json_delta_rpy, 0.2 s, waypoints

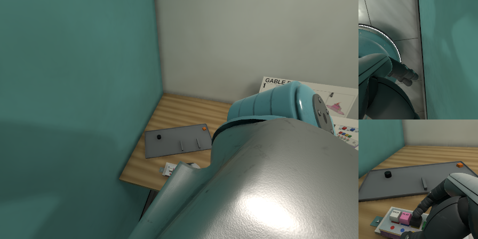R 214 -290 56, 67 19 -72, 28 -96 1, 15, tips 15 26 124, 15 68 125, 6 43 74. L 221 240 -22, 80 -56 -24, 21 -11 97, 96, tips 15 12 123, 21 -106 124, 4 -106 125. Base. Head -58 48. Camera 78 -67 695, 36 -57 -74, -85 -53 0

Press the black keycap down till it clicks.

{"right": {"position": {"x": -12.8, "y": -14.4, "z": 17.5}, "rotation": {"roll": -0.1, "pitch": 1.1, "yaw": 0.1}, "grip": 0.16, "thumb": {"thumb_x": 0.1, "thumb_y": -0.1, "thumb_z": 0.0}, "index": {"index_x": -0.9, "index_y": 0.3, "index_z": 0.3}, "middle": {"middle_x": 0.0, "middle_y": 0.0, "middle_z": -0.1}}, "left": {"position": {"x": 0.2, "y": -0.2, "z": 0.7}, "rotation": {"roll": 0.0, "pitch": -0.4, "yaw": -0.3}}, "base": {"forward": 0.2, "left": 0.2, "turn_left": 0.0}, "head": {"pan": 0.2, "tilt": 0.0}}
